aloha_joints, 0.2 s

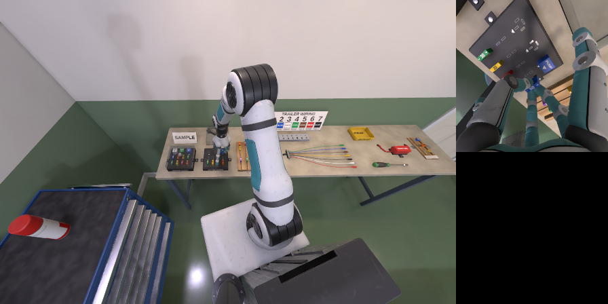R joints -1 35 111 0 34 110, 556 9 953, 0 0 -100, -31 -95 0, 4, tips 0 -10 145, 96 -31 142, 6 8 146, -5 8 146, -98 -32 141. Torso joints 787. Base. Camera 12 163 1723, 55 -19 -81, -33 -94 0
[-0.019, 0.618, 1.933, -0.005, 0.589, 1.914, 0.02, 0.000, -0.010, 0.145, 0.096, -0.031, 0.142, 0.006, 0.008, 0.146, -0.005, 0.008, 0.146, -0.098, -0.032, 0.141, 0.787, 0.000, 0.000, 0.000]

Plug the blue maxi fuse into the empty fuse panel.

[-0.114, 0.642, 1.889, 0.004, 0.607, 2.002, 0.17, 0.000, 0.021, 0.117, 0.090, -0.029, 0.145, -0.013, -0.018, 0.121, 0.013, -0.019, 0.120, -0.095, -0.031, 0.143, 0.787, 0.000, 0.000, 0.000]
